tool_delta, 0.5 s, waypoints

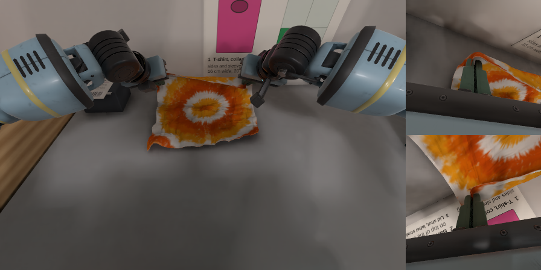R 133 271 501, -18 66 73, -97 -26 -1, 2. L -132 275 507, 18 64 75, 96 -26 -1, 2. Base. Head 0 45. Camera 360, 0 71 71, 100 0 0

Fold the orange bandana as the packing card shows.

R507510440501518500501 L492506453500503500499
